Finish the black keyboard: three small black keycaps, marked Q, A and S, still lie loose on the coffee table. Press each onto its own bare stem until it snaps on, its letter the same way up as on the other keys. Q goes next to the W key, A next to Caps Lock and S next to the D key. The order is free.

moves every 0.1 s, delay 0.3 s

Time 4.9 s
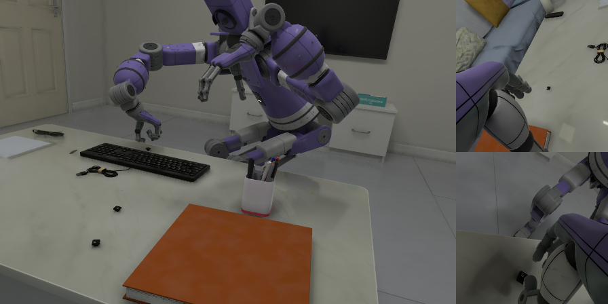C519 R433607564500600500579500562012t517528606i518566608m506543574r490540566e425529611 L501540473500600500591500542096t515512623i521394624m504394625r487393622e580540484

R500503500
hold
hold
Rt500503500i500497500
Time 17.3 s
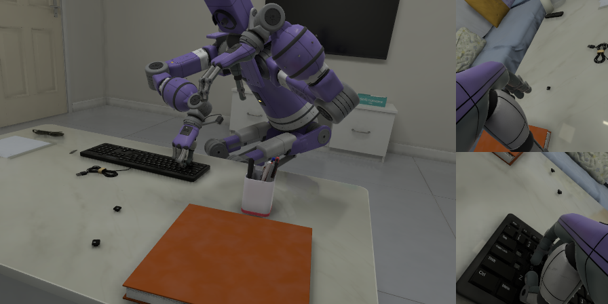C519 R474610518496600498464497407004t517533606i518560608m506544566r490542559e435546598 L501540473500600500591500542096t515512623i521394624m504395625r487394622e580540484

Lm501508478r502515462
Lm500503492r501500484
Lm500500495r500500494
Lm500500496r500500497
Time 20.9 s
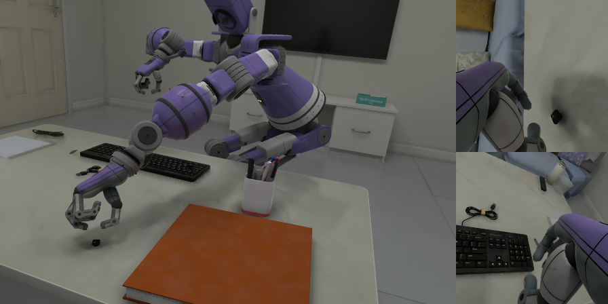C519 R432560568500600500420500440011t517528606i517567608m506543574r490540566e423519653 L440603403514583446597500524011t517472607i518434608m506457574r490460566e506530479

L500504500
L501511500500501500500
L501516500500502500500
L500516500
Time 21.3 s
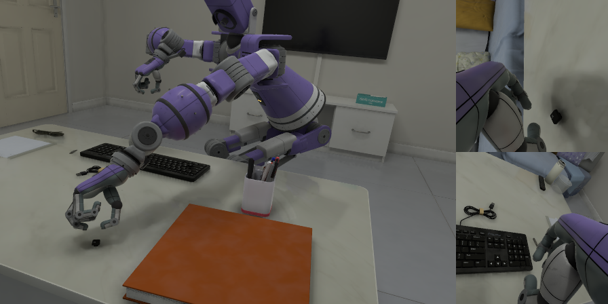C519 R431560568500600500420500440011t517528606i517567608m506543574r490540566e423519653 L440603403514583446597500524011t517472607i518434608m506457574r490460566e506530479

L500514500
L500512499
L500509499
L500506500
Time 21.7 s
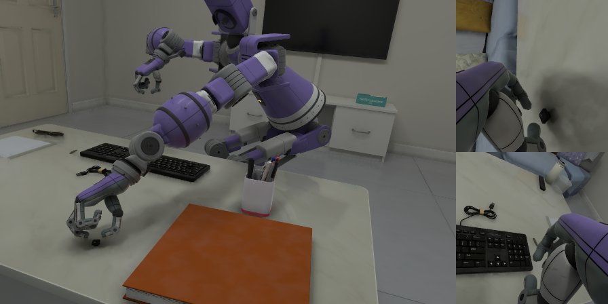C519 R432560568500600500420500440011t517528606i517567608m506543574r490540566e423519653 L440609403513583446597500523011t517472607i518434608m506457574r490460566e505536480

hold
hold
Lt500499500i500501500
Lt500495500i500505500
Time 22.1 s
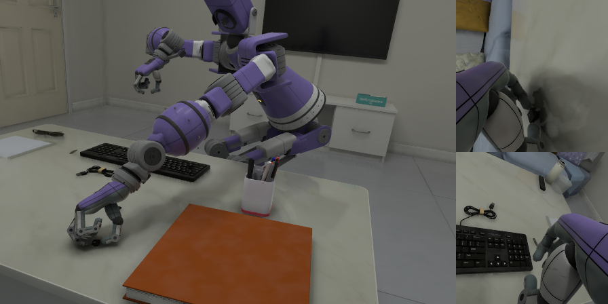C519 R432560568500600500420500440011t517528606i517567608m506543574r490540566e423519653 L440613403513583446597500523011t517472607i518434608m506457574r490460566e503541483

L500501500
Li500505500
Li500505500
Li500503500
Lt500501499i500502499m500500499r500500499
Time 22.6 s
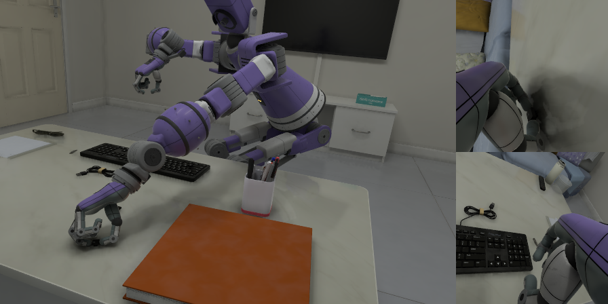C519 R432560568500600500420500440011t517528606i517567608m506543574r490540566e423519653 L440613403513583445597500523005t517468607i518438608m506457574r490460566e503541483

Lt501500498m500500497r500500497
Lt501498498i501504498
Lt501496499m500500497r500500497
Lt500498500i500503500m500500497r500500497
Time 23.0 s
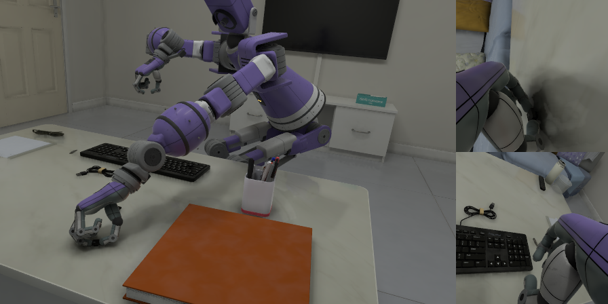C519 R432560568500600500420500440011t517528606i517567608m506543574r490540566e423519653 L440613403513583446597500523005t517469607i518439608m506457574r490460566e503542483

L500499500i500502500m500500497
L500496500r500499498
L498493504499499500500m500499499
L501493509500498500500
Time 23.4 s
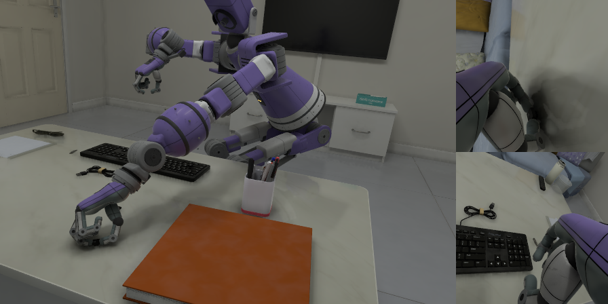C519 R432560568500600500420500440011t517528606i517567608m506543574r490540566e423519653 L440613403513583446597500523004t518468606i518440608m506457569r490460562e503542483

L505495511501497500500e503469492
L508496513501496500500e504471493
L509496519501495500500e510473491
L510495523501494501500e518478489
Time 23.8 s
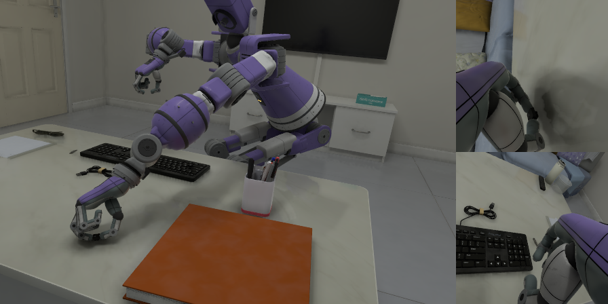C519 R432560568500600500420500440011t517528606i517567608m506543574r490540566e423519653 L440611406514583445597500524004t518468606i518440608m506456568r490459560e504534481

L509495525501494501500i501503498
L508495529501493501500t500497499i501504498m500500499
L512496538501491500500r500499499
L516497546500490500500
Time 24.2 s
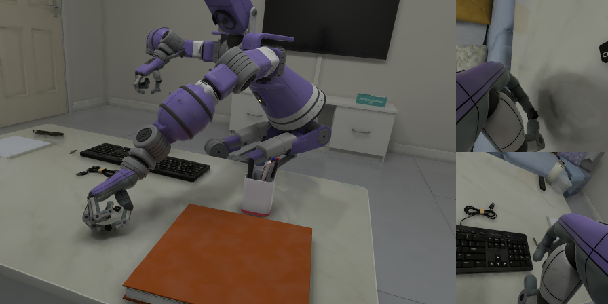C519 R432560568500600500420500440011t517528606i517567608m506543574r490540566e423519653 L444609414517583447595500532004t518468606i518440608m506456568r490459560e509524477

L517499550500489499500m500500499
L517501551500488499500
L518503550500488499500
L517505547500489499500
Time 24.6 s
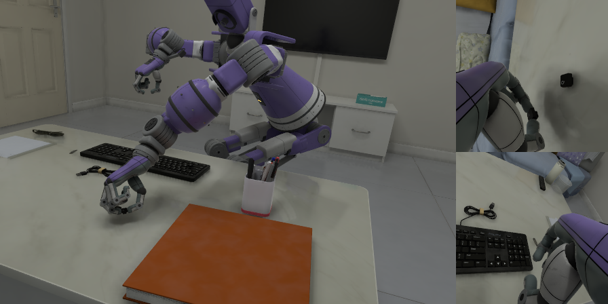C519 R432560568500600500420500440011t517528606i517567608m506543574r490540566e423519653 L449607432523584450590501544004t518468606i518440608m506456567r490458559e517518474

L515507541500490498500
L512509533500492498500
L509509524500494499500
L506508516500496499500
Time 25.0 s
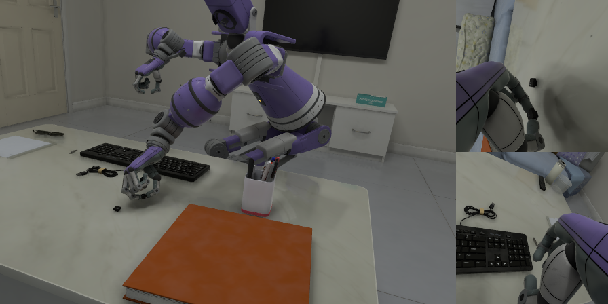C519 R432560568500600500420500440011t517528606i517567608m506543574r490540566e423519653 L456608453531583454581501558004t518468607i518440608m506456566r490458559e517517474

L503505508t499498499i500503499
Lm500500501r500501500
Lt500498499r500501501
hold
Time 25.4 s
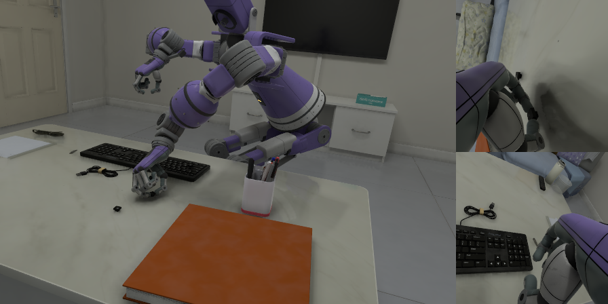C519 R432560568500600500420500440011t517528606i517567608m506543574r490540566e423519653 L459611462535583457577501564004t518468607i518440608m506456566r490458559e512519475

Lm500500501
L500503500
L500505500
L500505500
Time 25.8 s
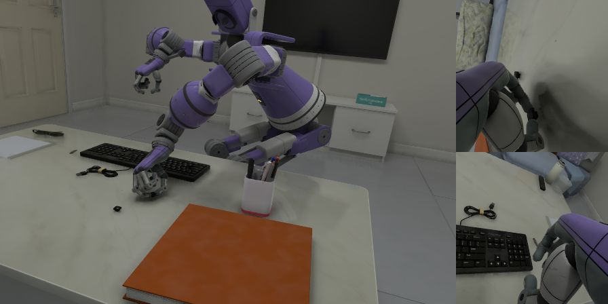C519 R432560568500600500420500440011t517528606i517567608m506543574r490540566e423519653 L459612462536583457577500564004t517468607i518440608m506456567r490459560e512519476

L499503500
hold
hold
hold
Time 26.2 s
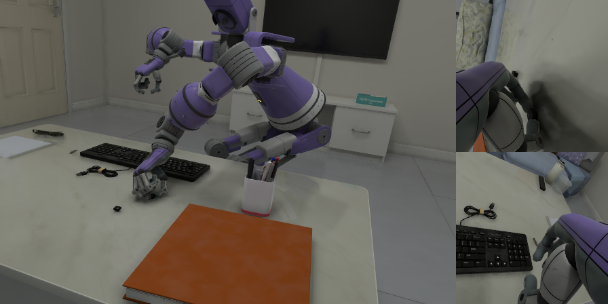C519 R432560568500600500420500440011t517528606i517567608m506543574r490540566e423519653 L459613462536583457577500564004t517468606i518440608m506456568r490459560e511520476

L500500500t500499500i500501500
Lt500501500i500499500
hold
Lt500502500i500498500
L500500500501500501500t500503501i500498500
L500499500506500504500t500505500i500496500
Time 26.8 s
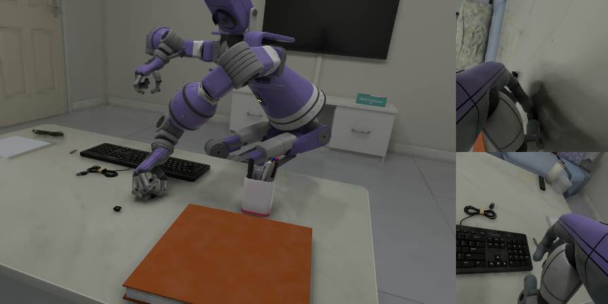C519 R432560568500600500420500440011t517528606i517567608m506543574r490540566e423519653 L459613462536583457577500564005t517468607i518439608m506456568r490459560e511520476

L500498500511500508500i499496500
L501497500514500511500i499497500m500500501r500500501
L501497500515500512500t500499500m500500504r500501503
L500497500516500513500m500501505r500501504
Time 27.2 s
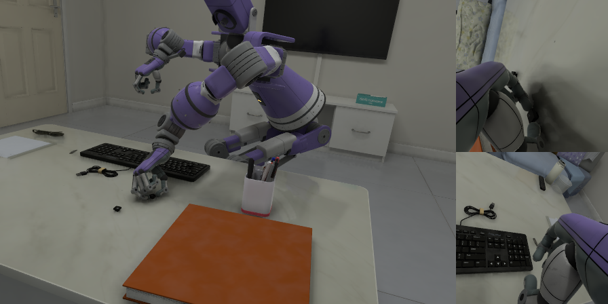C519 R432560568500600500420500440011t517528606i517567608m506543574r490540566e423519653 L459613462534585460577500564009t517471607i518437608m506456568r490459560e513520475

L500497499516500512500r500501504
L500499499515500512500m500500503
L500500500513500510500
L501500500510499507500r500500501
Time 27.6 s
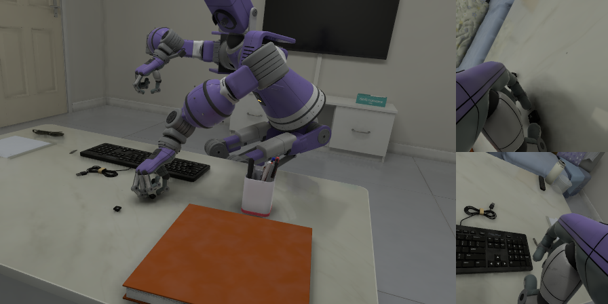C519 R432560568500600500420500440011t517528606i517567608m506543574r490540566e423519653 L458612463515597482577500564012t517472607i517434608m506457572r490460564e526519472

L501500499506500505500
L500500499503500503500
hold
hold
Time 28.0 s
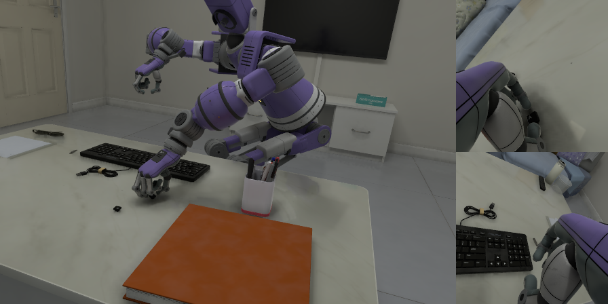C519 R432560568500600500420500440011t517528606i517567608m506543574r490540566e423519653 L458612464502600499576500564011t517472607i517434608m506457574r490460566e536520470

hold
L500502500499501500500t500495500i501505500
L499503501499502499500
L499502501500502499500i501505500
L499500500500501500500i500505500
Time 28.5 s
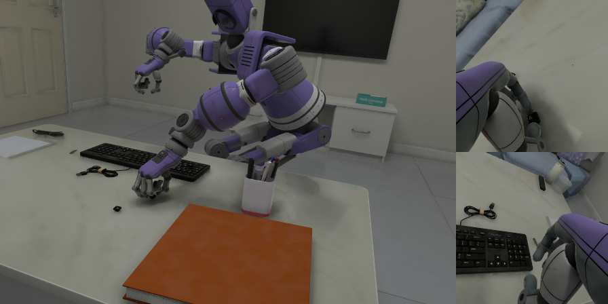C519 R432560568500600500420500440011t517528606i517567608m506543574r490540566e423519653 L458612464500600500577500564011t517472607i517434608m506457574r490460566e538520470

L500500500t500499500i500505500
Lt500502499i500501499
Lt501499498i501502498m500500498r500499498
Lm500500497r500500497
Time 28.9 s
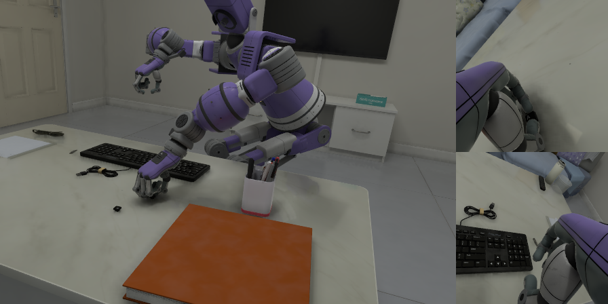C519 R432560568500600500420500440011t517528606i517567608m506543574r490540566e423519653 L457613464500600499578500563004t517467607i518440608m506456574r490460566e537520470

Lt500497499i500503499m500500497r500500497
Li500504499m500500497r500500497
Lm500500497r500500497
Lm500500497
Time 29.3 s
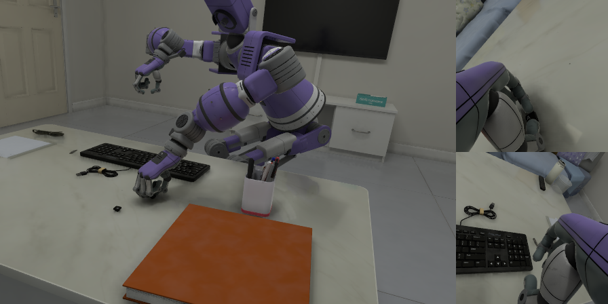C519 R432560568500600500420500440011t517528606i517567608m506543574r490540566e423519653 L458613464500600500578500563004t518468606i519441608m506456572r490460564e537520470

L500498500m500500497r500499498
L500494500
L500491500
L500488500
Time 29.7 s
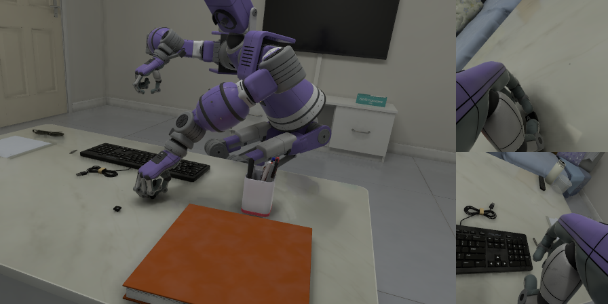C519 R432560568500600500420500440011t517528606i517567608m506543574r490540566e423519653 L458613464500600500578500563004t517467606i518441608m506456568r490460560e537520470

L500489500
L500490500
L500494500
hold
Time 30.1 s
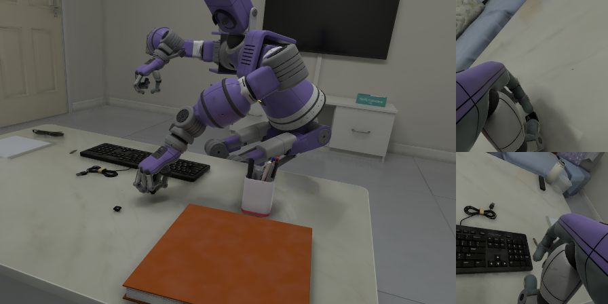C519 R432560568500600500420500440011t517528606i517567608m506543574r490540566e423519653 L458608464500600499578500563004t518467607i518441608m506456567r490459560e539519470

hold
L505496510500497500500
L510493523500493500500
L515492534499490500500
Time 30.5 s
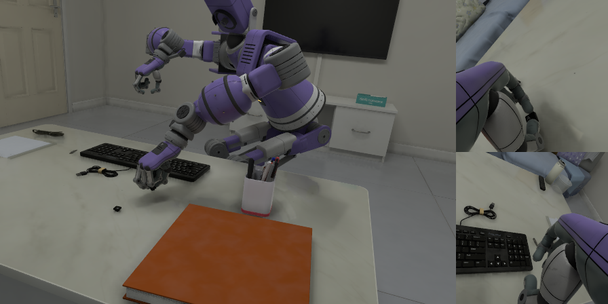C519 R432560568500600500420500440011t517528606i517567608m506543574r490540566e423519653 L458606464500600499578500563004t518467607i518441608m506456567r490459560e540518470

L518494540499487499500
L519496543499486499500
L519498544499487500500
L519500546499487500500e474508502
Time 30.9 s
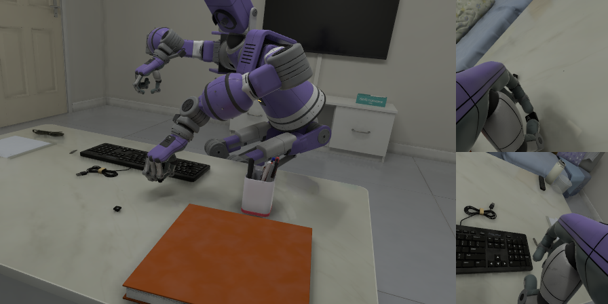C519 R432560568500600500420500440011t517528606i517567608m506543574r490540566e423519653 L462604475500600499570501571004t517467607i518441608m506456567r490459559e542518470

L519502545499487499500
L519504544499487499500
L517505540499488500500
L515506535500489499500
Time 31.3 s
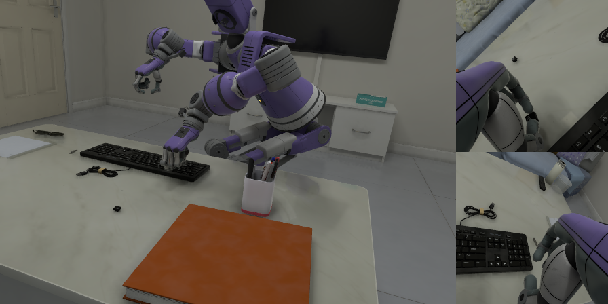C519 R432560568500600500420500440011t517528606i517567608m506543574r490540566e423519653 L470603494501600497554502584004t517467607i518441608m506456567r490459559e534520471

L513507530500491499500
L510507522500493499500
L507506515499495500500
L503504507
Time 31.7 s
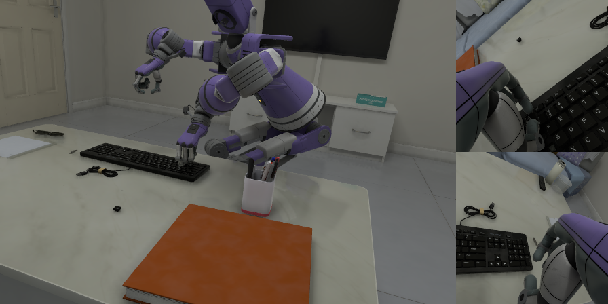C519 R432560568500600500420500440011t517528606i517567608m506543574r490540566e423519653 L476605511501600497539503592004t517468607i518441608m506456567r490459559e517525474

hold
L500501500501500499500
hold
hold
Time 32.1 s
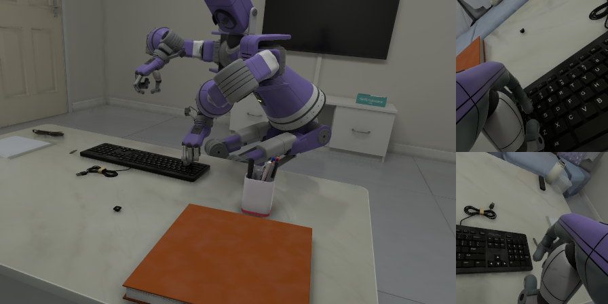C519 R432560568500600500420500440011t517528606i517567608m506543574r490540566e423519653 L479607516501600495534504594004t517468607i518441608m506456567r490459559e509531478

L500503501
L499506501499501500500
L499506500
L500504500
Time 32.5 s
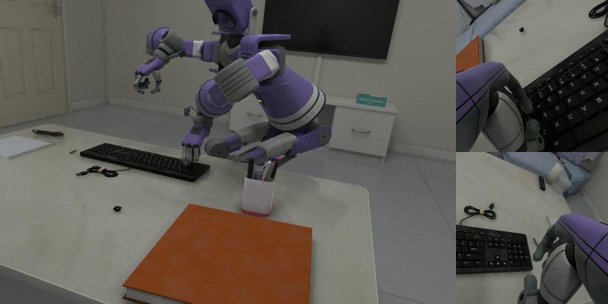C519 R432560568500600500420500440011t517528606i517567608m506543574r490540566e423519653 L479607516502600496534503594004t517468607i518441608m506456567r490459559e509531477

L500503500
L500502500
hold
L500501501
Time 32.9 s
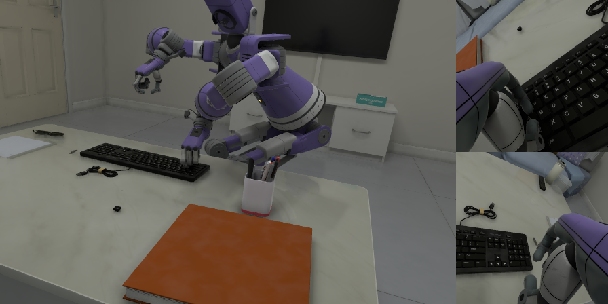C519 R432560568500600500420500440011t517528606i517567608m506543574r490540566e423519653 L478609516502600495534504594004t517468607i518441608m506456567r490459559e508532478

L499501502
L499501502
L499500502
hold
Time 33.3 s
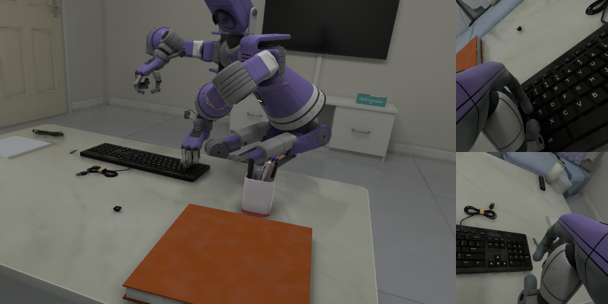C519 R432560568500600500420500440011t517528606i517567608m506543574r490540566e423519653 L478610517502600495534504594004t517468607i518441608m506456567r490459559e508532478

hold
hold
L500500501t500500499i501502499
Lt500501500i500501500
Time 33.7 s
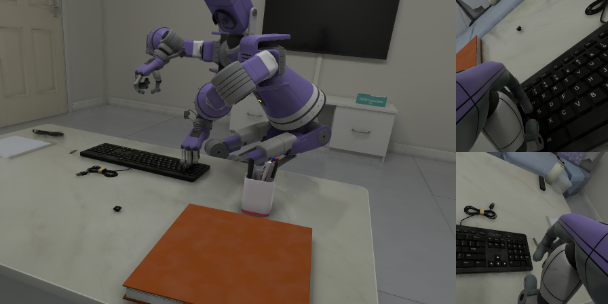C519 R432560568500600500420500440011t517528606i517567608m506543574r490540566e423519653 L478610517502600495534504594004t517467606i518440608m506456567r490459559e507533479

Li500499500
L500500500t500502501i499498500
Lt500503500i500497500
Lt500504501i500496500
Lt500505501i499493500m500500503r500501502
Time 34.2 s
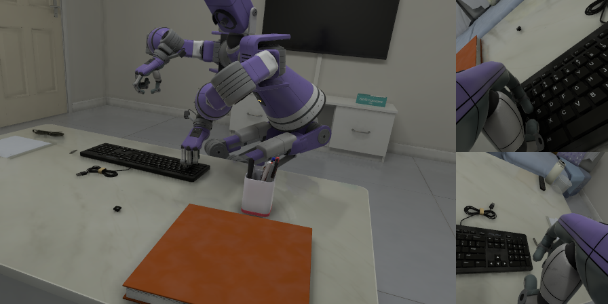C519 R432560568500600500420500440011t517528606i517567608m506543574r490540566e423519653 L478610517502600495534504594004t517468606i518440609m506456567r490459559e507533479

Li499494499m500500505r500501504
Lt500503499m500500506r500501505
Lr500500504
Li500501500m500500503
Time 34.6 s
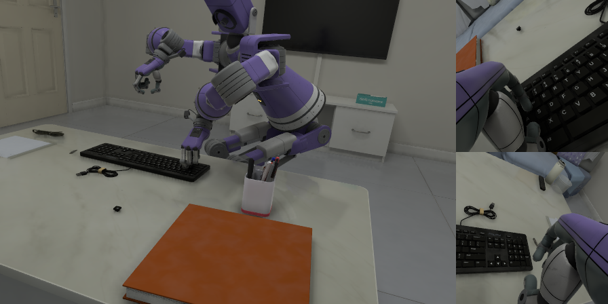C519 R432560568500600500420500440011t517528606i517567608m506543574r490540566e423519653 L478610517502600495534504594011t517472607i518436608m506456567r490459560e507532479

Lt500499500i500502500
Lr500500501
hold
L500498500
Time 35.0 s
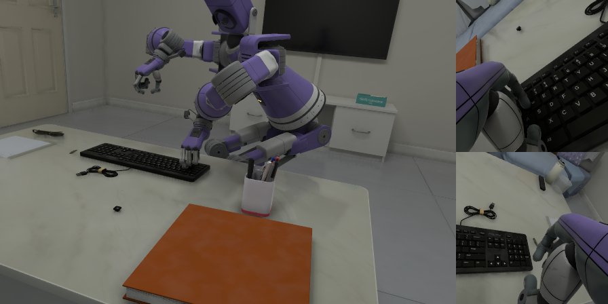C519 R432560568500600500420500440011t517528606i517567608m506543574r490540566e423519653 L478610517502600495534504594015t517475606i517433608m506457574r490460565e507532479

L500495500
L499492500t500499500
L496489499
L492488491500505500500t500499500
L486489478501513500500
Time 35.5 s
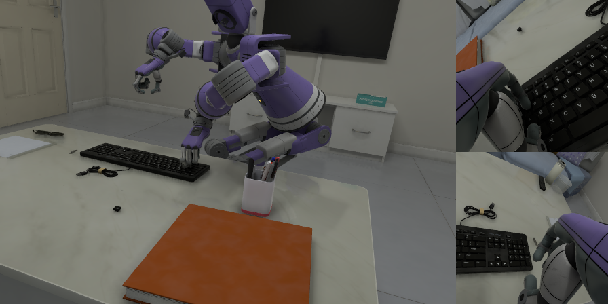C519 R432560568500600500420500440011t517528606i517567608m506543574r490540566e423519653 L478608517502600495535504594013t517474606i517433607m506457574r490460566e508532478

L481492465501520499500
L476493455501526499500
L473495452502529499500
L472496450502530500500
